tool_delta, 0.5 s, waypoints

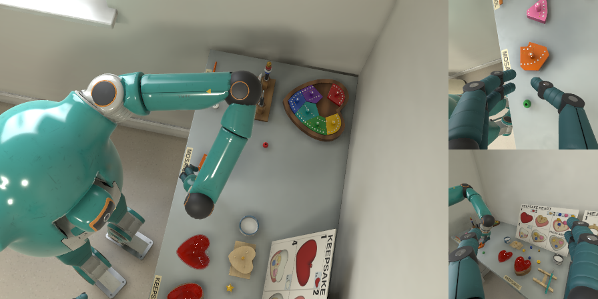R -250 1214 62, 92 7 38, 38 1 -93, 126, tips 0 -75 146, 12 74 147, -12 74 147. L -41 1521 505, -2 82 58, 85 32 -42, 22, tips 0 20 146, 12 -19 147, -12 -19 147. Base. Camera 1592, 2 93 36, 100 -2 0

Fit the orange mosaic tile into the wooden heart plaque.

R500500500 L539505535500500500499t500500500i500500500m500499499 B500500500
